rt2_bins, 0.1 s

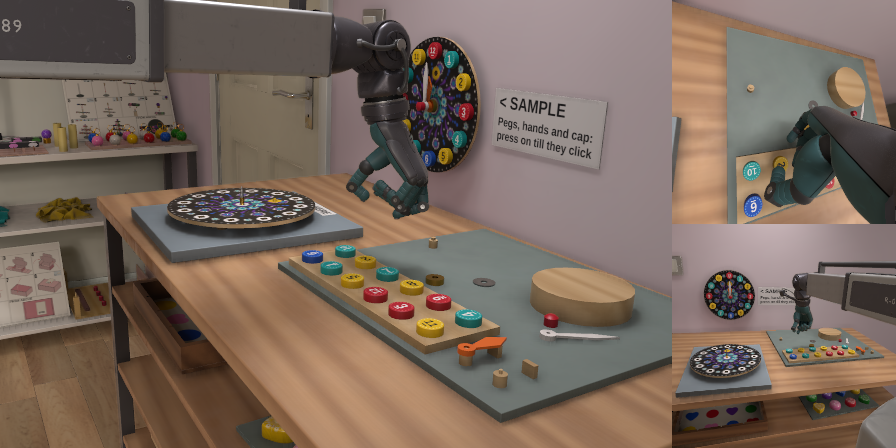R 742 23 93, -33 33 -89, 62 -64 -46, 20, tips 16 20 106, 17 74 105, 6 36 86, -9 32 78, -18 32 71. Base. Camera 137 -738 350, 55 79 -27, 82 -57 2

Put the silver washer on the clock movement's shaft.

0 136 116 125 121 120 150 203 128 127 128 128 131 129 128 129 129 128 128 129 128 128 129 128 128 128
